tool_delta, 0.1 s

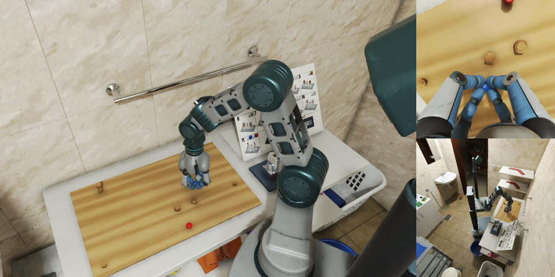R -31 866 732, 0 100 0, -80 0 60, 14, tips 0 -15 157, 14 0 157, 0 18 158, -15 0 157. Base. Camera 916, 1 67 74, 100 -2 0

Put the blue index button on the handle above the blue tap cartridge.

R500500487500500500486t500506498i493500497m500489495r506500497 B500500500
